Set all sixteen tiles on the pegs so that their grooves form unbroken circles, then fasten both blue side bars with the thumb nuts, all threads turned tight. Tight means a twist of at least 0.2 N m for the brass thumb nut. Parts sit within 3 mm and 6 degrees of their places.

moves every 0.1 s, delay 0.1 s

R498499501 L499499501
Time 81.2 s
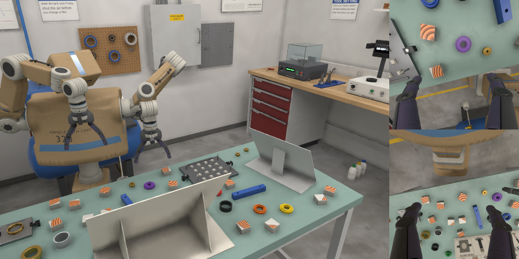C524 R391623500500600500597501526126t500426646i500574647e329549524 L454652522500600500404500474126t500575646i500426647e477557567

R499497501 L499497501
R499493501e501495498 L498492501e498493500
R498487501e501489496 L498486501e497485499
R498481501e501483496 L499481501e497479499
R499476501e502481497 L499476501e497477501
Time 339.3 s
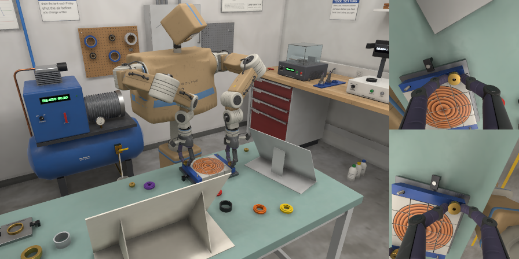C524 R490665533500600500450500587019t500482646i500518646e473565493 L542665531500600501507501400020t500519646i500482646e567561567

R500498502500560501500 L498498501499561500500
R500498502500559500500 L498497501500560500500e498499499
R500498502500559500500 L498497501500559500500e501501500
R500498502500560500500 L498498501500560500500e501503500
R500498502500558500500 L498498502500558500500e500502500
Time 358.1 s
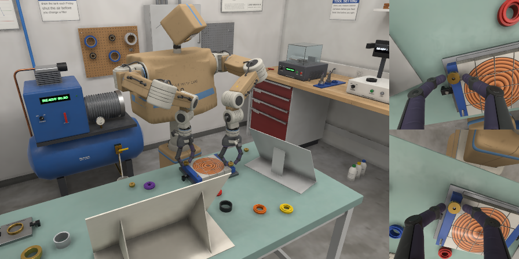C524 R490665533500600500554500584032t500475646i500524647e472568492 L542665531500600500414500449032t500524646i500476647e570568568

R499499501500441500500 L499499501500442500500
R500498501500442500500 L500499501500442500500e501507501
R500499501500441500500 L500499502500441500500e500502500
R499499501500441499500 L499499501500442499500e498500500
R499499501500441499500 L499499501500441500500e498500498
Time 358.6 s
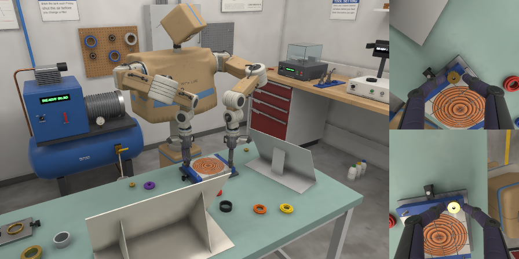C524 R490665533500600500451500587032t500475646i500524647e473564493 L542665531500600500505500400032t500525646i500476647e571571569

R499498501499441500500 L499498501500441500500e499499500
R500499501499441500500 L500498501500441500500e500500501
R500500501500442500500 L500499502500442500500e499500499
R500499501500442500500 L500499502500442500500e500501500
R499498501500440500500 L499499501500441500500e499500500
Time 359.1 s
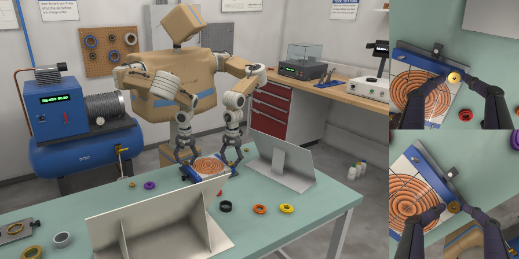C524 R490665533500600500400500497032t500475646i500524647e475561495 L542665531500600500591500458032t500525646i500476647e571571569

R499498502500441500500 L499499501500441500500e498498499
R499499501500442499500 L499499501500442500500
R499499501500441500500 L500498501500441500500e500502500
R500499501500442500500 L500499501500442500500e499497500
R500499501500441500500 L500499502500441500500
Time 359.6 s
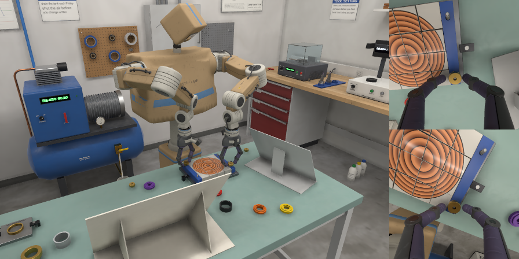C524 R490665533500600500457500410032t500475646i500524647e476558497 L542665531500600500580500561032t500525646i500476647e571571569

R499499501500441500500 L499498502500441500500e500502500
R500498501500443500500 L500499501500444500500e500501501
R499498501500448500500 L500499501500448500500e499500499
R499499501500458500500 L500499501500457500500
R500499501500470500500 L499498501500470500500
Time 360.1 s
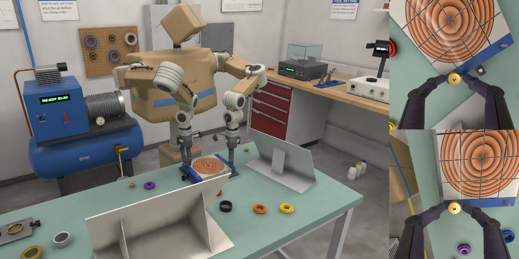C524 R490665533500600500554500416032t500475646i500524647e478555499 L542665531500600500491500600032t500525646i500476647e571572569

R500499501500483500500 L499498501500483500500e500501501
hold
hold
hold
Rt500506500i500495500 Lt500496500i500505500
hold
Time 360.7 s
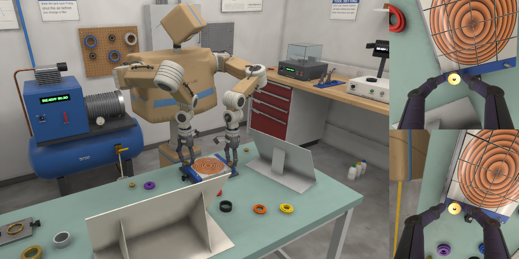C524 R490665533500600500571500429032t500475646i500524647e478555500 L542665531500600500470500595032t500525646i500476647e571572569

Rt500506500i500495500 Lt500496500i500505500
Rt500506500i500498500 Lt500496500i500505500
Rt500506498i500491497 Lt500501500i500505500
Rt500517492i500474489 Lt500495498i500509497
Rt500526486i500461478 Lt500484493i500524488
Rt500528484i500459475 Lt500473487i500537478
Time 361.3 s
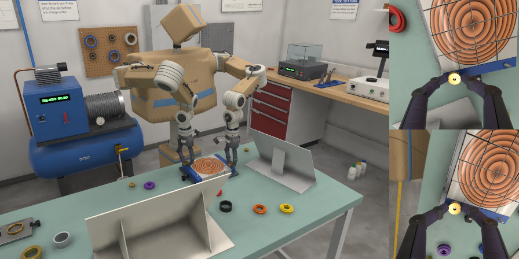C524 R490665534500600500570500429019t500483646i500519646e478555500 L542665531500600500470500595020t500520645i500483646e571572569

R499498500500507500500t500529484i500459475 L500499502500507500500t500471486i500539476
R499498500500519500500t500528485i500459476 L500499502500520499500i500539476
R499498500500534500500e497501497 L500498502500534499500
R498498500500546500500 L499498501500545500500
R498498500500554500500 L500498501500552500500e496487497
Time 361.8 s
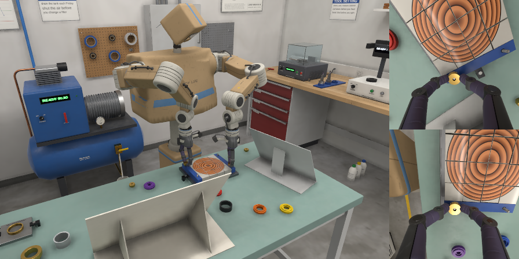C524 R490665534500600500533500405018t500484645i500518646e477556499 L542665531500600500515500599018t500518645i500483646e570570568

R498498500500556500500 L500498501500555500500
R498498501500556501500 L500498501500556500500
R497498501500557501500 L500498501500556500500e494487498
R497498501500556500500e497505497 L499498500500555500500
R497498502500556500500 L499498500500555500500
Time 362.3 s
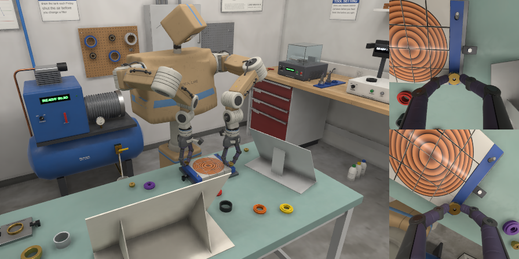C524 R491665533500600500436500424018t500483645i500518646e475559496 L542665531500600500593500538018t500518645i500483646e567562567

R497499502500557501500 L499499500500556500500e495496498
R497498503501556501500 L499498500500555500500e501503500
R498498503501557500500 L499498500500556500500e501504500
R498498503500556500500 L499498500499555500500e500501500
R498498504500557500500 L498499500499556500500e497500499
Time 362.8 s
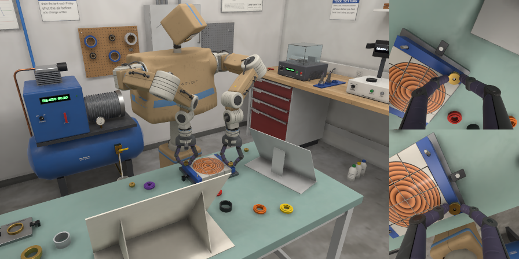C524 R490665533500600500401500516018t500483645i500518646e474562494 L542665531500600500580500440018t500518645i500483646e567562567

R499498504500558500500 L498499500500557500500e499502499
R499498504501556500500 L498498500500556500500
R500498504501557500500 L498498500500556501500e500501500
R500498504501555500500 L498499500500555501500e502505500
R500498504500552500500 L498499501499552500500
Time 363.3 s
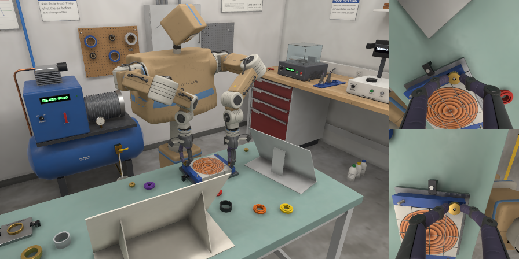C524 R490665533500600500463500593018t500483645i500518646e472566493 L542665531500600501490501400018t500518645i500483646e567562567

R501498503500546500500 L498499501499545500500e498500499
R501498503501535500500 L498498501500533500500
R501498503501522500500 L499498501500522501500
R501498502500510500500
hold
